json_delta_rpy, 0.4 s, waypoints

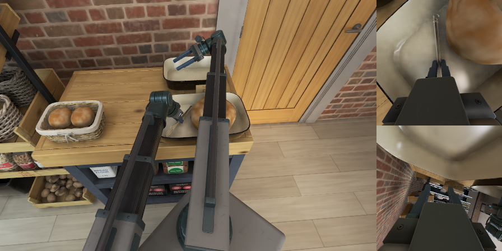R 623 -683 128, 53 72 -45, -85 48 -23, 45. L 419 -473 23, 8 -44 -90, -98 -18 0, 10. Camera 11 -61 693, 41 -48 -78, -76 -65 0

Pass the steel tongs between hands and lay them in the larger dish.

{"right": {"position": {"x": 0.2, "y": 0.2, "z": -0.4}, "rotation": {"roll": -0.1, "pitch": 0.0, "yaw": 0.1}}, "left": {"position": {"x": -0.1, "y": 0.1, "z": 0.0}, "rotation": {"roll": 0.1, "pitch": -0.2, "yaw": -0.1}, "grip": 0.37}}
